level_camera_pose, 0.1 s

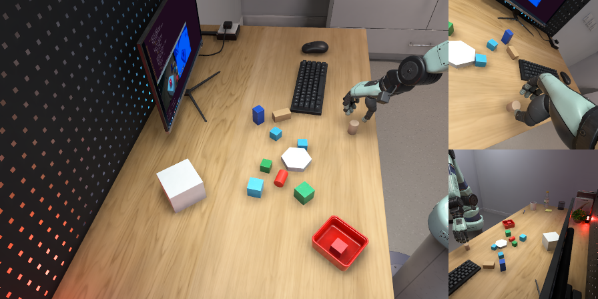R 348 716 734, 0 100 0, -68 0 73, 37, tips 15 21 124, 21 73 126, 4 72 126, -12 73 122, -28 75 109. Camera 804, -7 75 66, 100 9 0
R587679434500600500432500573037t500500500i500500500m500500500r500500500l500500500

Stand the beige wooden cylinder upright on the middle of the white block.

R588680435500600500432500573037
